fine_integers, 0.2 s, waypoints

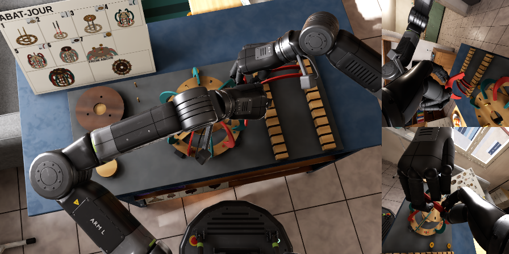R 477 62 329, -16 10 -98, 8 99 9, 0, tips 14 38 125, 24 53 125, 6 54 125, -10 43 56, -22 42 51. L 423 63 356, 51 -11 -86, 10 99 -7, 20, tips 15 -30 124, 23 -65 125, 7 -64 125, -10 -40 66, -21 -39 59. Base. Camera 138 190 1165, 27 1 -96, 0 -100 -1
47674,6177,32913,-1075,-29715,-1443,32,1447,3847,12492,2409,5327,12549,561,5430,12503,-978,4277,5579,-2191,4197,5084,42327,6330,35564,1123,26009,-1264,1971,1493,-2967,12435,2331,-6457,12498,666,-6420,12495,-974,-4021,6631,-2114,-3875,5921,0,0,0

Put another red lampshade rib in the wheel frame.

47637,6197,32938,-1145,-29726,-1463,0,1738,5198,12064,2165,4633,12299,551,4872,12298,-1067,4261,5583,-2125,4102,5160,42945,6389,34581,1118,25992,-1288,1142,1493,-3468,12435,2332,-6057,12499,667,-6020,12495,-984,-4009,6578,-2085,-3879,5934,37,-30,-7
